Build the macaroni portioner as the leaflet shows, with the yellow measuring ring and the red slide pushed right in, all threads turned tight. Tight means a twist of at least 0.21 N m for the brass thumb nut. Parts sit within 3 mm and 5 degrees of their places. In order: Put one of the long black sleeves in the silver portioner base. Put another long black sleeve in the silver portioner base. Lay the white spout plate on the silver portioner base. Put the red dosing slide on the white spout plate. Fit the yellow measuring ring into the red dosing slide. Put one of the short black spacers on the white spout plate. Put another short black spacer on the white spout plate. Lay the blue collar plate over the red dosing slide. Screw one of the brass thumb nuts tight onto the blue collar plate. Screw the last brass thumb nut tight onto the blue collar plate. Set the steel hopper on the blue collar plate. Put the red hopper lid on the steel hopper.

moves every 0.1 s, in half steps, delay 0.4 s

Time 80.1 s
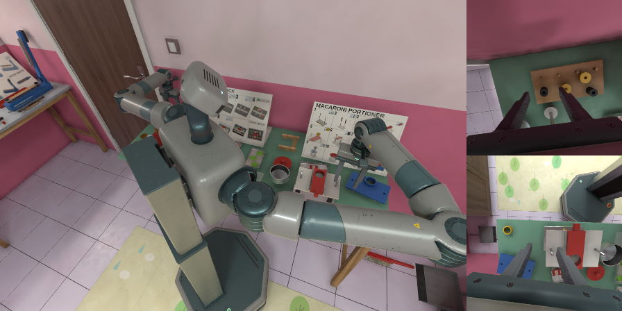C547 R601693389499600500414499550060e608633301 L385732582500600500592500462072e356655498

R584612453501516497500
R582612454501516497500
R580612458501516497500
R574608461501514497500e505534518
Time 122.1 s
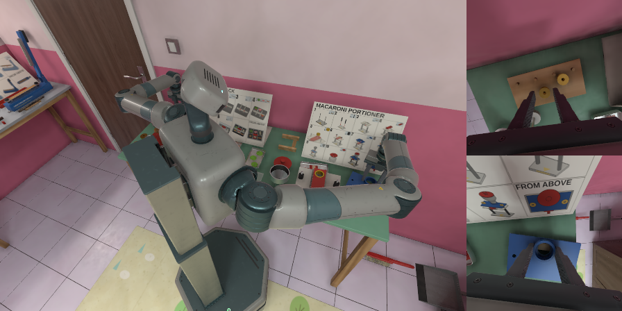C547 R649739425500600500581500441052e611656347 L398735576500600500588500453044e356655499

hold
R498492496
R498476496
R495448496
R487420493
R473394487500498500500
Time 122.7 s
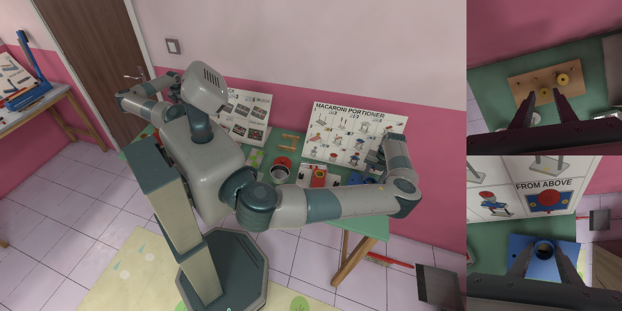C547 R649739425500600500581500441052e611656347 L398735576500600500588500453044e356655499

R457380480500496500500
R445372473500494500500
R437370470501494502500
R426374467499494503500
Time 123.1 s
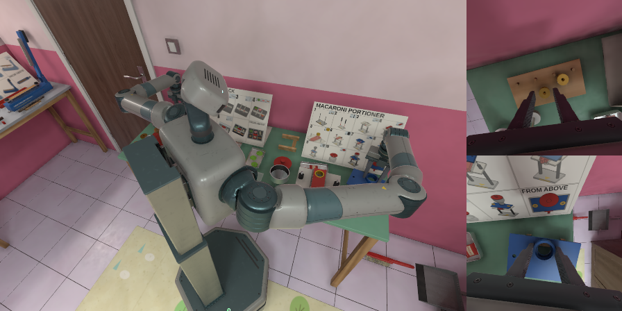C547 R648730425500600500581500441052e611653345 L398735576500600500588500453044e356655499

R417382463499492503500e500438479
R402396457499490503500e499444478
R392408453498488501500e498450474
R380426448498488501500e497460477
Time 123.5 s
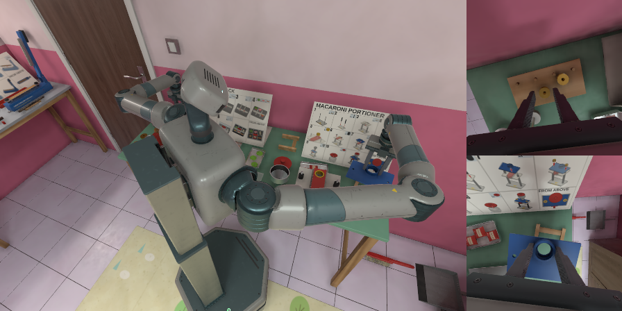C547 R640710421501600501583500444052e613643337 L398735576500600500588500453044e356655499

R371444444499488503500e496466475
R364462443499488503500e496474480
R361472442499486503500e497482486
R360480441497486504500e498486496
